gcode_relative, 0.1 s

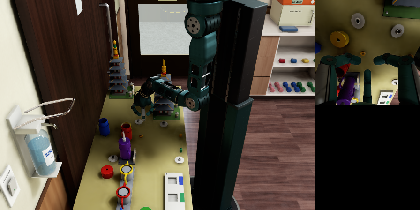R 157 -319 836, 0 1 -100, -45 89 1, 33, tips 0 -25 137, 21 12 137, -21 12 137. Base. Camera 837 769 1808, -48 -67 -57, -81 59 -1

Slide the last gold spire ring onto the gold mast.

G91 G1 X8.4 Y4.0 Z-18.5 A-0.1 B0.1 C0.9 S32.4
